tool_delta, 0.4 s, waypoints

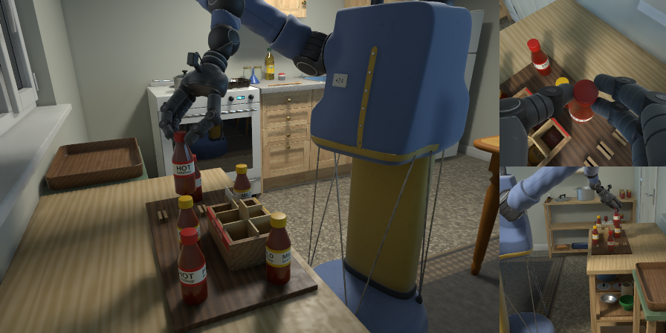R -147 182 693, -32 70 -63, -89 -1 45, 20, tips 0 -21 176, 15 22 178, -15 21 178. Base. Camera 443, -1 35 94, 100 3 0

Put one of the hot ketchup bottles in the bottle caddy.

R536478465496500503486t500511496i500493498m500492497 B500500500
